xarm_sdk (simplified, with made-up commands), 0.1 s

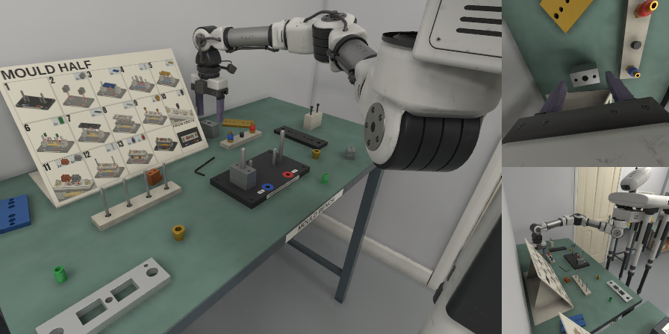R 868 -151 72, 1 0 -100, -99 -16 -1, 72. Base. Camera 137 403 418, 60 -62 -51, -70 -71 4
arm.set_servo_cartesian([868.5, -151.2, 71.8, -179.4, 0.0, -80.6])
arm.set_gripper_position(556)
base.move(0.0, 0.0, 0.0)

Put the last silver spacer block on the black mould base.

arm.set_servo_cartesian([870.3, -147.1, 52.5, -180.1, 0.0, -81.1])
base.move(-0.3, 0.0, 0.0)
